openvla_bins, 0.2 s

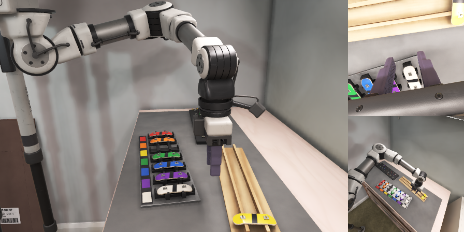R 87 108 574, 2 94 33, 3 33 -94, 37. Base. Camera 375, -2 -95 -31

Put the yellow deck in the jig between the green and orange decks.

151 140 93 129 134 130 85 128 128 128
